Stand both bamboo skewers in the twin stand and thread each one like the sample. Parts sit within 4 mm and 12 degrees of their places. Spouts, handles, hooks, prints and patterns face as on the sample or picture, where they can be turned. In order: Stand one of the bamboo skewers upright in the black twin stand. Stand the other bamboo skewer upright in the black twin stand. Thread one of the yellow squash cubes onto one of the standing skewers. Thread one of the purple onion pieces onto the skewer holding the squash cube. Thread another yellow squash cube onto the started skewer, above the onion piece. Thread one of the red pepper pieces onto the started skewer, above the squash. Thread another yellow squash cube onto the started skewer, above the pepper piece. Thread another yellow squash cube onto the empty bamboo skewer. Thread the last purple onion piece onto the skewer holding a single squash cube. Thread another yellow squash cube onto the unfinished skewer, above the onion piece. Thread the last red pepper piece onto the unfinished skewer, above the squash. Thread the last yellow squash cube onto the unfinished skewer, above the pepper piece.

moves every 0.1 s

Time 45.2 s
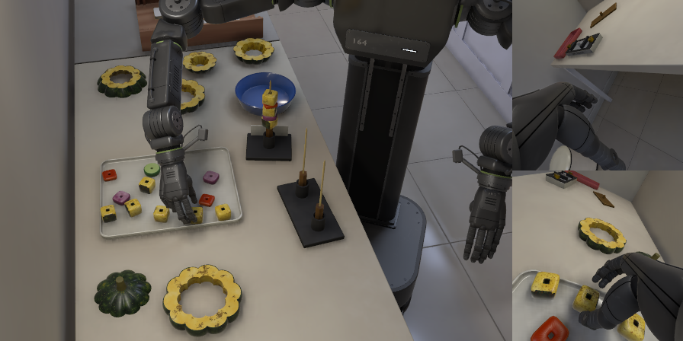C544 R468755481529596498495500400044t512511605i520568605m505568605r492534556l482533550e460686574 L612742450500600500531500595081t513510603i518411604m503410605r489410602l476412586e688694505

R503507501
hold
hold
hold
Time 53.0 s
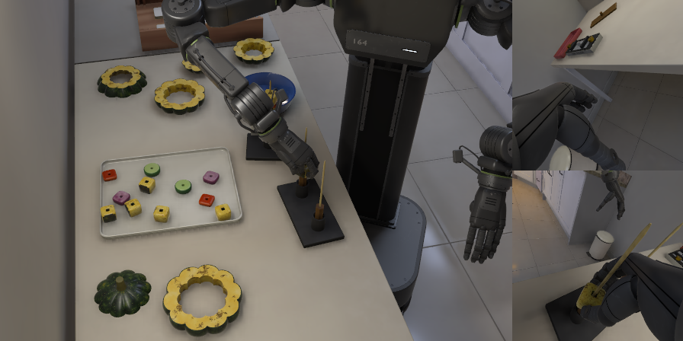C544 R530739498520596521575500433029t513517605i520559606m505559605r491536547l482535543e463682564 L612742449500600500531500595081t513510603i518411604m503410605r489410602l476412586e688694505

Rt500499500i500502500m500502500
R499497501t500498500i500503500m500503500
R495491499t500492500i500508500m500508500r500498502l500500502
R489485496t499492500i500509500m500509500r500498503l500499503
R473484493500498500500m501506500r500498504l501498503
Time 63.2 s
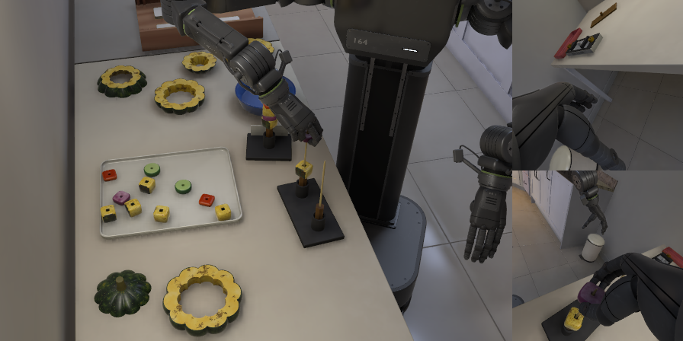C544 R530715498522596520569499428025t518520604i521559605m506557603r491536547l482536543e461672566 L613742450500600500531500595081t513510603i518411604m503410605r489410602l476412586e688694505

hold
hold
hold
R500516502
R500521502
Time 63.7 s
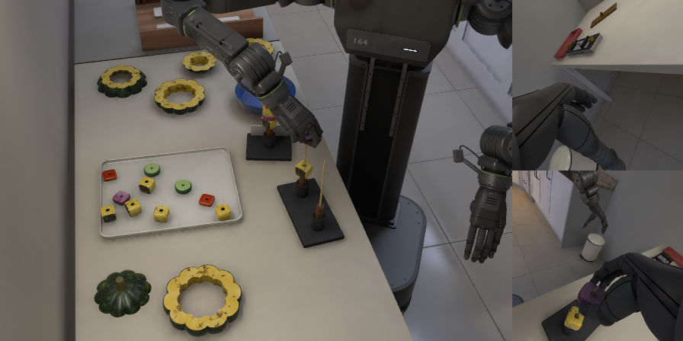C544 R530716498522596520569499428025t518520604i521559605m506557603r491536547l482536543e461673566 L613742450500600500531500595081t513510603i518411604m503410605r489410602l476412586e688694505

R500526502
R499527502
R499528502
R499528502
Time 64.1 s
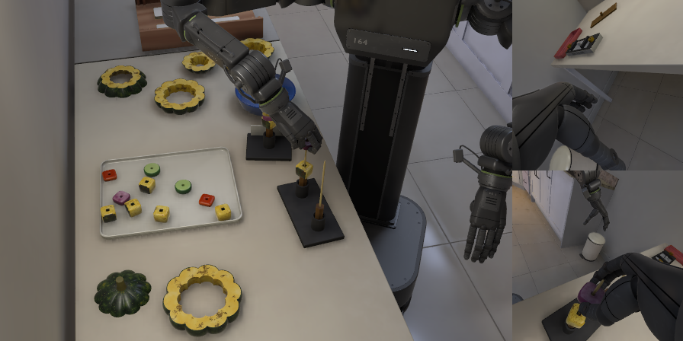C544 R530721498522596520569499428025t518520604i521559605m506557603r491536547l482536543e462675566 L613742450500600500531500595081t513510603i518411604m503410605r489410602l476412586e688694505

R499528502e501506498
R499528503
R499528503
R499528503
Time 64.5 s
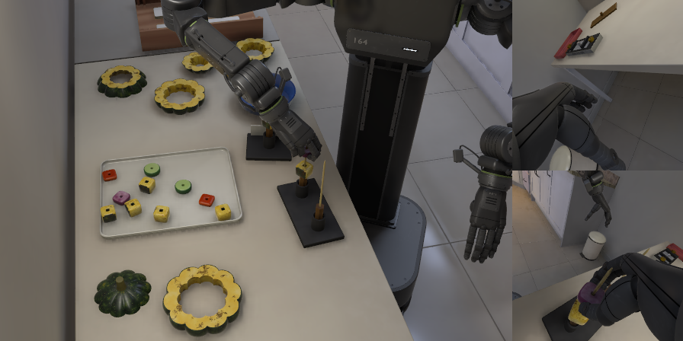C544 R530726498522596520569499428025t518520604i521559605m506557603r491536547l482536543e462676565 L613742450500600500531500595081t513510603i518411604m503410605r489410602l476412586e688694505

R499528502
R499528502
R499528502
R499527503
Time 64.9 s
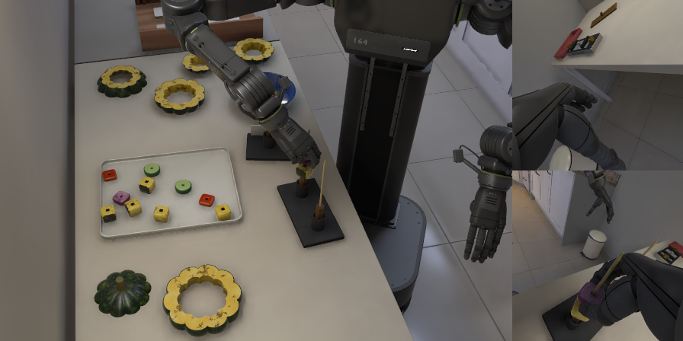C544 R530731498522596520569499428025t518520604i521559605m506557603r491536547l482536543e462678565 L613742450500600500531500595081t513510603i518411604m503410605r489410602l476412586e688694505

R499522503
hold
hold
R499512502
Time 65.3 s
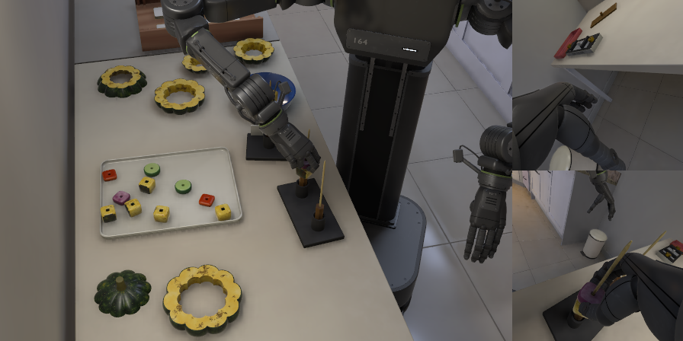C544 R530734498522596520569499428025t518520604i521559605m506557603r491536547l482536543e462679564 L613742450500600500531500595081t513510603i518411604m503410605r489410602l476412586e688694505

hold
hold
R499514503
R499516503
hold
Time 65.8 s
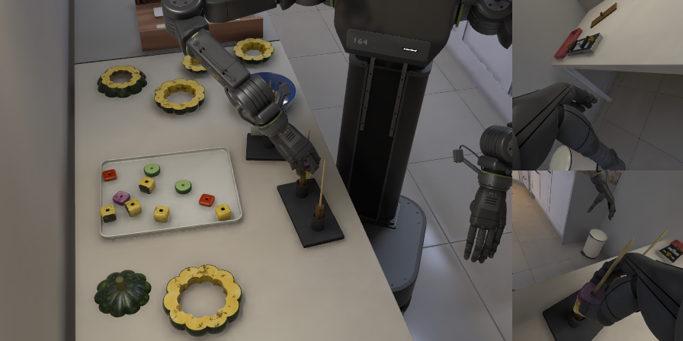C544 R530735498522596520569499428025t518520604i521559605m506557603r491536547l482536543e462680564 L613742450500600500531500595081t513510603i518411604m503410605r489410602l476412586e688694505

hold
hold
R499506503
R499502503
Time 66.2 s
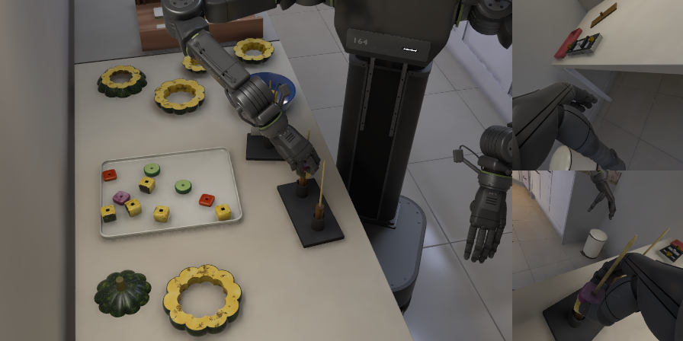C544 R530736498522596520569499428025t518520604i521559605m506557603r491536547l482536543e462680564 L613742450500600500531500595081t513510603i518411604m503410605r489410602l476412586e688694505

R500501503
hold
R500502502
hold
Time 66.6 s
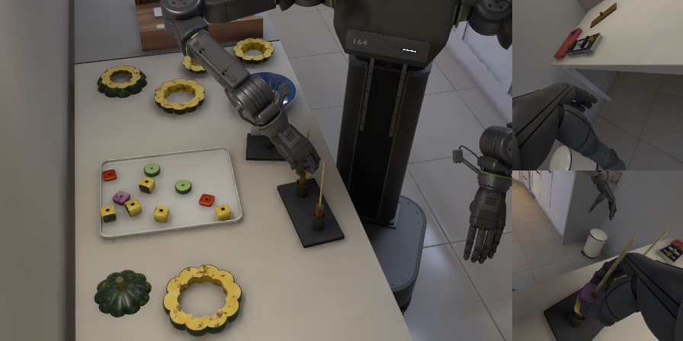C544 R530735498522596520569500428026t516520604i521559605m505558603r491536547l482536543e462680565 L612742450500600500531500595081t513510603i518411604m503410605r489410602l476412586e688694505

hold
hold
hold
Rt500517496i498491498m500493498
R499501501t500501500i500499500m500499500
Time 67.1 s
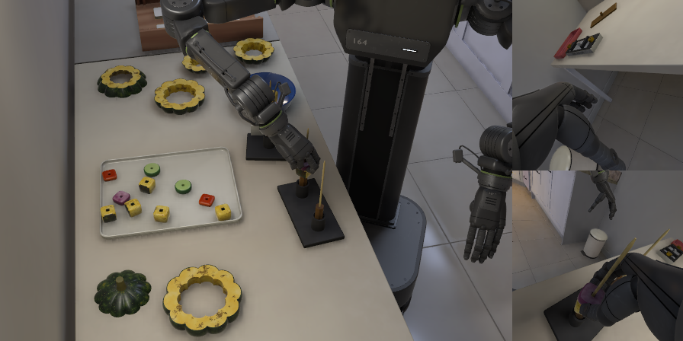C544 R530735498522596520569500428027t516519604i521559605m506558604r491536547l482536543e462680565 L612742450500600500531500595081t513510603i518411604m503410605r489410602l476412586e688694505

Rt500499500i500501500m500501500
R499500501t500499499i500502500m500502500
Rt500500499i500502500m500502500
R499498501t500499500i500502500m500502500
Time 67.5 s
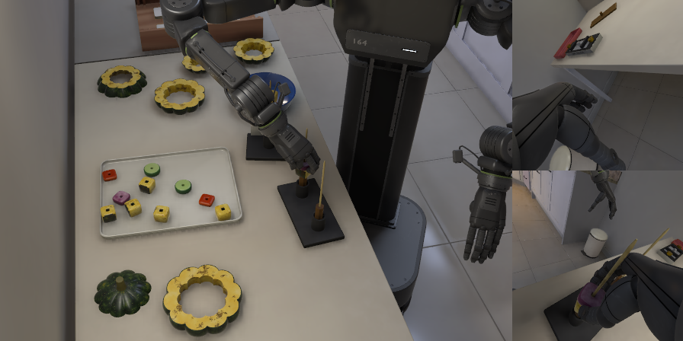C544 R530735498521596520569500428032t516516604i521562605m506561604r491536547l482536543e462680565 L612742449500600500531500595081t513510603i518411604m503410605r489410602l476412586e688694505

R494492498t498492500i500508500m500509501r500499503l500498502
R485487496499501500500t497492500i499507500m500510501l500499502
R467488492499505500500t497496500i499504500m500506501r500499506l501498504
R450494490500510500500m500500501r500500504
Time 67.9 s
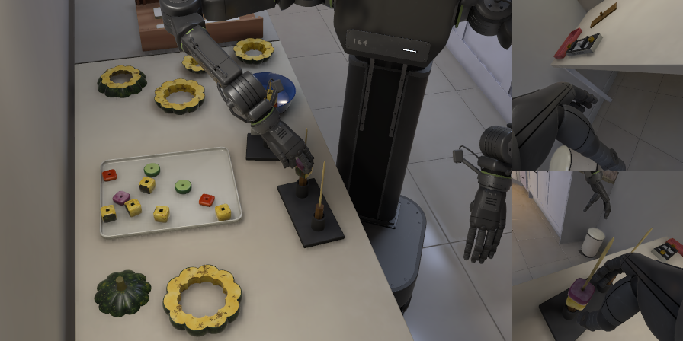C544 R524732496522596519567500426047t514509604i520568605m506569605r491534551l482534546e461679567 L612742449500600500531500595081t513510603i518411604m503410605r489410602l476412586e688694505

R437503490500516500500r500500502l500500501e493496525
R430509490500519500500r500500502l500500501
R427512491500522501500l500500501
R426513492500523501500
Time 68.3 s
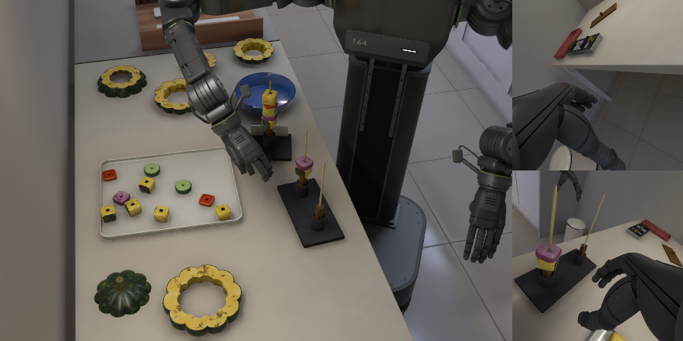C544 R505734493525596515553500415045t513510604i520568605m506568606r491534554l482533548e459678575 L612742450500600500531500595081t513510603i518411604m503410605r489410602l476412586e688694505

R426512493500523501500r500500501l500500501
R426511494500523501500r500500501l500500501
R426510494500523500500
R426510493500524500500m500501500l501500501
